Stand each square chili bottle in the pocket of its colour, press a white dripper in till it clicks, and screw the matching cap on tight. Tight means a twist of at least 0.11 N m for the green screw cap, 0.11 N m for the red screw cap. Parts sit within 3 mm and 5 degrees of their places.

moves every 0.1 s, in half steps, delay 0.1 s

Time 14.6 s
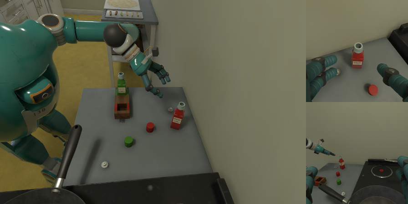C546 R426562262591507541541506409126t500425646i512574647m488574647e350628253 L521599371572565478471501404066t500542646i512460647m488459647e482588453

hold
hold
hold
hold
hold
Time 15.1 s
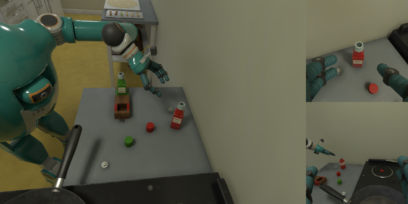C546 R426562262591507541541505409126t500425646i512574647m488574647e350628253 L520599371573565478471500404066t500542646i512460647m488459647e481588454

E512497
E539492
E571485
E594480
E598479
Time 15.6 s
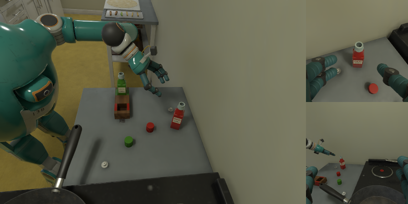C546 R426562262591507541541505409126t500425646i512574647m488574647e350628253 L520599371573565478471500404066t500542646i512460647m488459647e482588454

E581483
E550490
hold
hold
hold
